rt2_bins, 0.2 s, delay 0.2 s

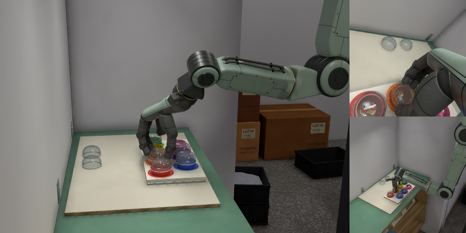R 544 -132 57, 1 0 -100, 50 -87 1, 43, tips 19 23 148, 31 85 150, 8 85 149, -13 52 67. Base. Camera 906 919 464, -35 -90 -27, -93 36 1

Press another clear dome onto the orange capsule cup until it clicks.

0 128 128 129 128 128 128 194 128 128 128 128 128 128 128 128 128 128 128 128 128 128 128
